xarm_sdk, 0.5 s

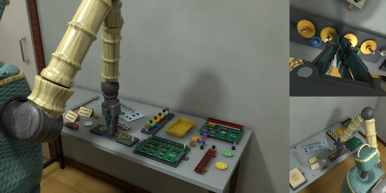R 512 -209 47, 1 1 -100, -12 -99 -1, 7. Base. Camera -483 -908 715, 82 43 -38, 46 -89 0
arm.set_servo_cartesian([511.7, -208.6, 46.5, -179.5, -0.4, -6.8])
arm.set_gripper_position(51)
base.move(0.0, 0.0, 0.0)

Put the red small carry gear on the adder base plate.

arm.set_servo_cartesian([511.6, -209.0, 37.5, -179.7, -0.4, -6.8])
arm.set_gripper_position(0)
base.move(0.2, 0.0, 0.0)
